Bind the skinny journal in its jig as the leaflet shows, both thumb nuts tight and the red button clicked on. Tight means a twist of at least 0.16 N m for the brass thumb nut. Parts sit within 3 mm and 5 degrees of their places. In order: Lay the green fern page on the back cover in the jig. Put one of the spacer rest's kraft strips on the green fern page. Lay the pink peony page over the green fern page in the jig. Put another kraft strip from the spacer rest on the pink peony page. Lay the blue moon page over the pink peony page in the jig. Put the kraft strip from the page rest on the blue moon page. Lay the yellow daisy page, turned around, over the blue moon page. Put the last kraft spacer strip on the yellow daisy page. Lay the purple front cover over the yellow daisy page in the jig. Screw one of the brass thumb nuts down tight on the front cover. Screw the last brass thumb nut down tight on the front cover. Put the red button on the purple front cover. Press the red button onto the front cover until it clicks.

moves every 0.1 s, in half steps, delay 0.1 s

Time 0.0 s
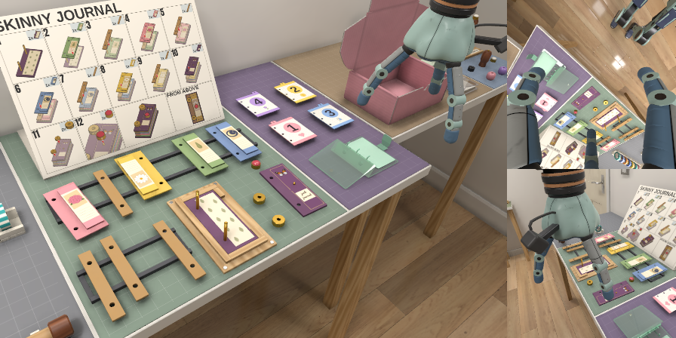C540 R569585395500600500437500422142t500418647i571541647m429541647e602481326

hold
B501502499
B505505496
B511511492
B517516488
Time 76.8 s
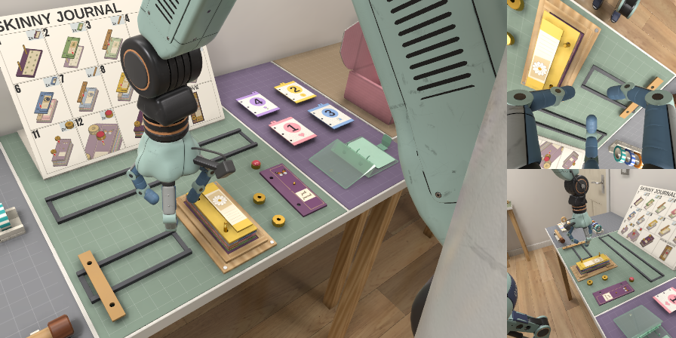C540 R474624369501600500419500441048t500467636i527516635m473516634e513492334

R418540438t500497502i498499499m502499499
R424552444t500494499i501500497m500500497
R432558450499502502500t500495499i505503500
R450548463t500502498m497501500
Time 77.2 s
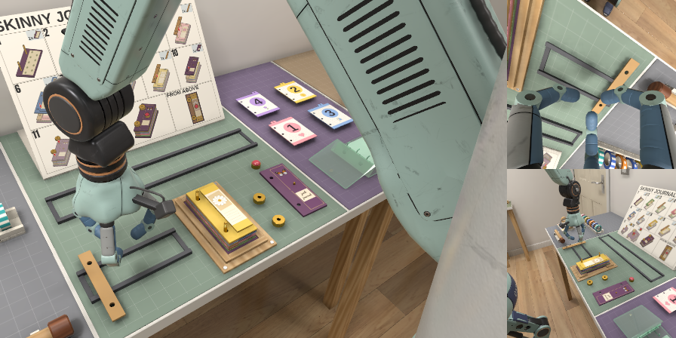C540 R456632355501600500419501441037t500470635i522512633m478513633e500498331

R466532474
R485514487
R496504495
hold
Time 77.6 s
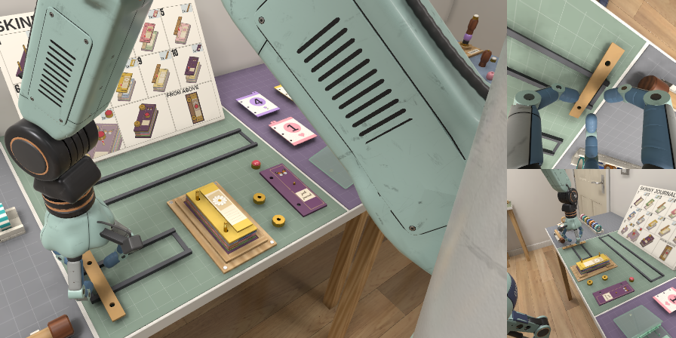C540 R448640349500600500419500442040t500472633i524514633m476514632e492504330

hold
hold
R502512501
R502524501
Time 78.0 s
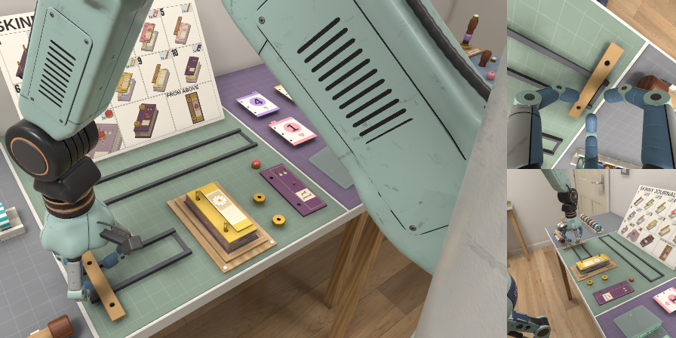C540 R448639349500600500419500442040t500472633i524514633m476514632e492504330

R501526503
R500518500
R500510500
hold
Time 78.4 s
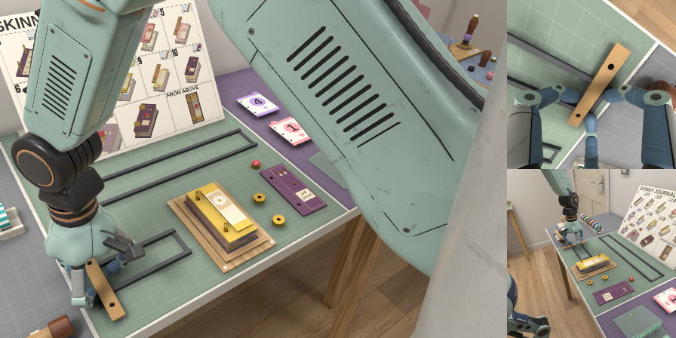C540 R448644349500600499419500442040t500472633i524514633m476514632e490507332

R500502500
Rt500507500i495497500m505498501
Rt500502500i499499500m501500500
Rt500503498i496498498m504498498
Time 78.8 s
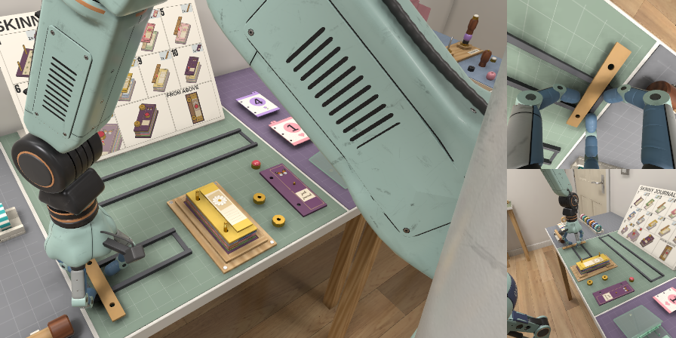C540 R448644349500600499419500442035t500475633i522513633m477513632e490507332

R500502500501500498500t500503498i496498498m504498498
hold
R500500500
Ri498499500m502499500
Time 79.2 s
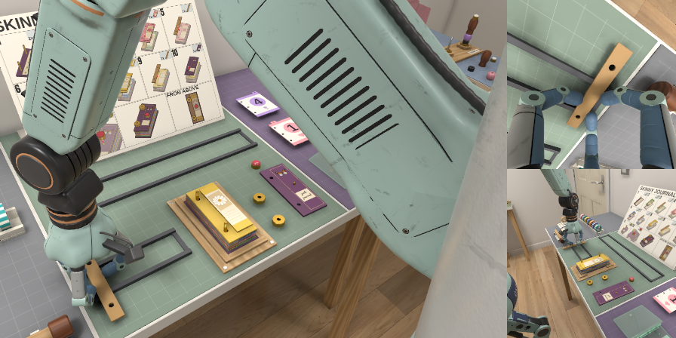C540 R448645349501600500419500442028t500478631i519511631m481511631e490508332

Rt500502500
Ri498498500m502498500
Rt500503499i498498499
Rt500503499m502498499
Ri498497499
Rm502497499
R500500500
R500494500
R500484500
R505468503
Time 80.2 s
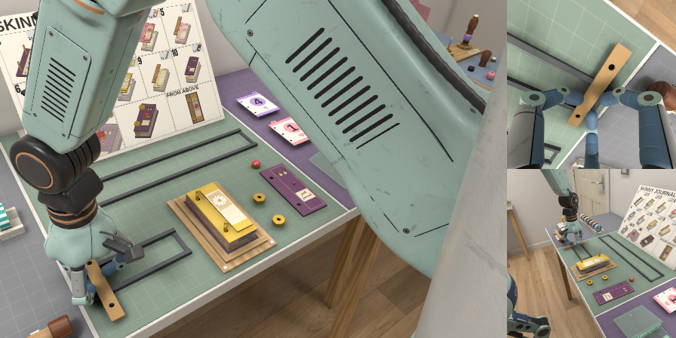C540 R448644349501600500419501442025t500479632i517511631m483511631e490507331

R511454509
R527442522
R544440536
R561456550500498500500
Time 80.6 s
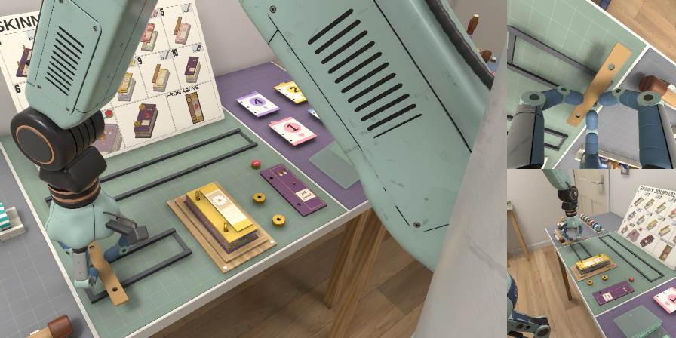C540 R451635352500600500419500442025t500479632i517511631m483511631e496501330

R571478558
R575490563
R575498563
R573500562
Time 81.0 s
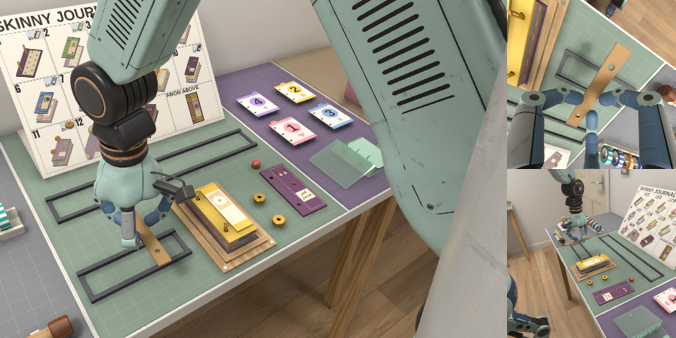C540 R465628364500600500419500441025t500479632i517511631m483510631e507495334

R571502561501498498500
R565504555
R556508547
R544508536
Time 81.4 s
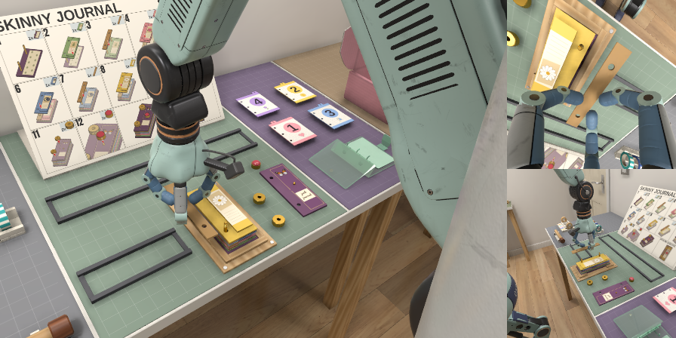C540 R481628377500600500420500440025t500479632i517510631m483510631e514494340

R532506525
R515502513
hold
hold
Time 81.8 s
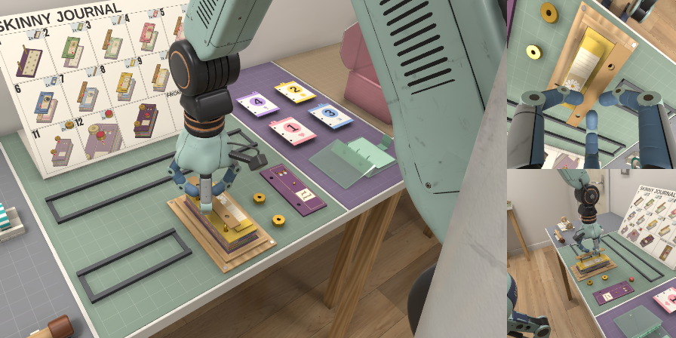C540 R488630383500600500420500440025t500479632i517510631m483510631e517495343

hold
R498504499
R497508496
R497510496
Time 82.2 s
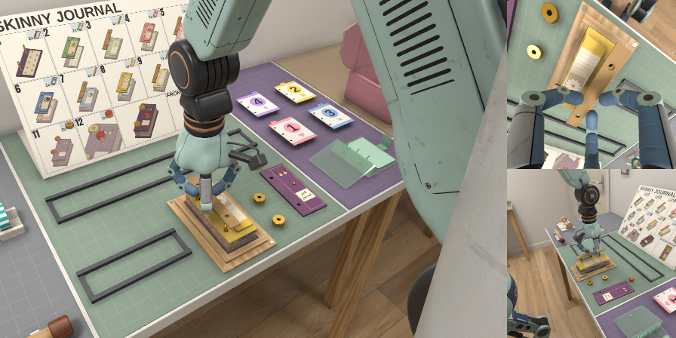C540 R488630383501600500420501440025t500479632i517510631m483510631e516495343

R498510499
R500512500499500502500
R500512500
R500510500
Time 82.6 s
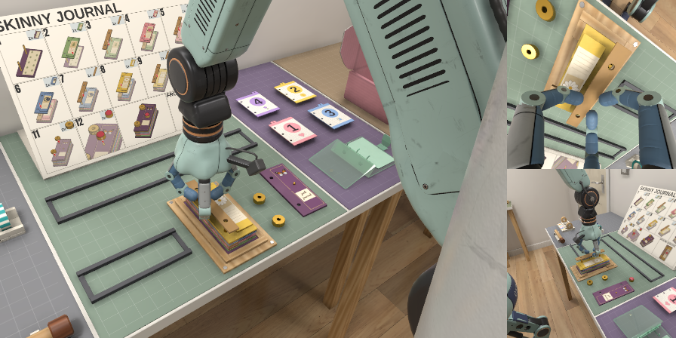C540 R487632382500600500420500440025t500479632i517510631m483510631e516496344

R500508500
hold
R500502500
hold
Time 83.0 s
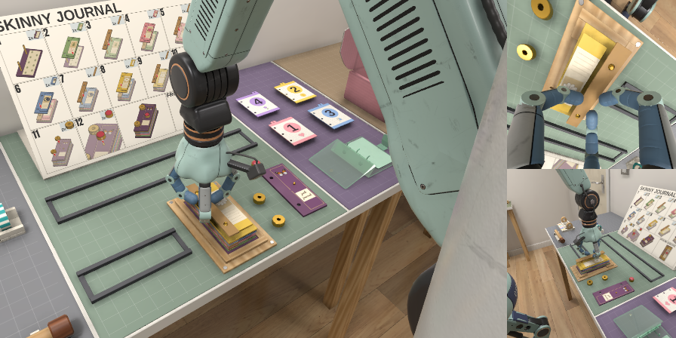C540 R487634382500600500420500440025t500479632i517510631m483510631e515498345

hold
R500508500
R500516500t500503499i498498499m502498499
R500512500t500500499i501500500m499500500
R500504500t500495501i506503501m494503501
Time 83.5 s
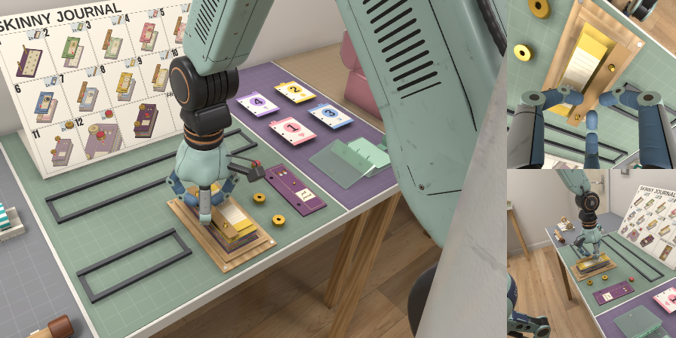C540 R487636382500600500420500440025t500479632i517510631m483510631e514499346

Rt500491500i510505501m490505501
Rt500491501m491505501
Rt500492501
Rt500495501
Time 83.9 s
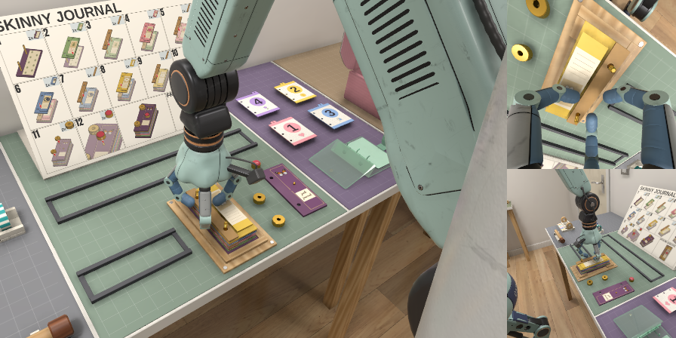C540 R487636382500600500420500440040t500472632i524514632m476514632e514499346

Rt500496501
hold
hold
R500482500t500493506i505503505m496502505
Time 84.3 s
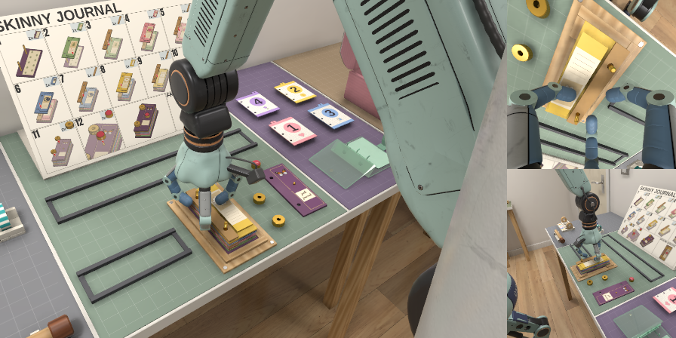C540 R487636382500600500420500440047t500468632i526515632m473516632e514499346

R502460501i506503507m494503507
R515442511500506500500t500490511i511506513m489506513
R532436525502514501500t500493510
R552460545502522501500t500496507
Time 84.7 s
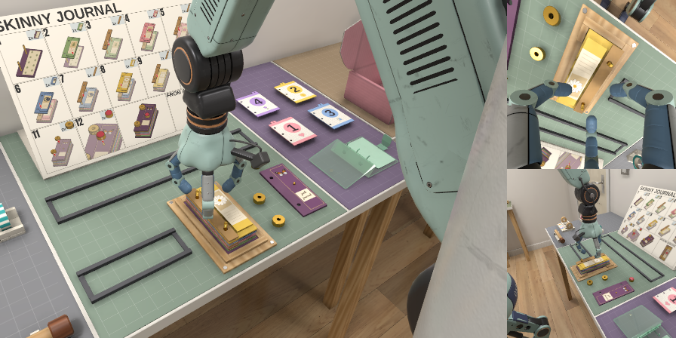C540 R489627384500600500418500443066t500458642i535520643m465520642e518494343

R570490560502530501500
R579506567503534502500
R578512565503534502500
R576522561503534502500
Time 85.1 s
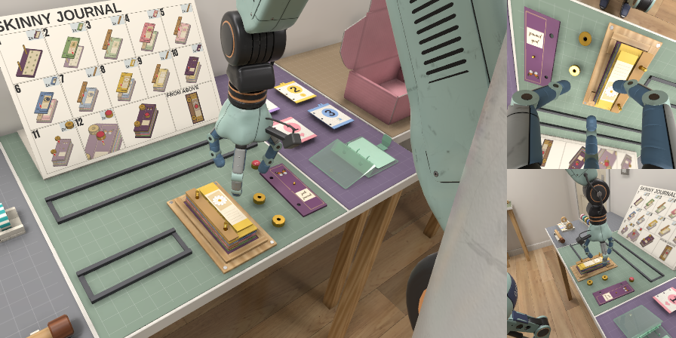C540 R505624397498600502407499462072t500456647i538522646m461522646e526493345

R573532562503532504500
R569544557503530504500
R561548550503526502500
R546538537503520502500
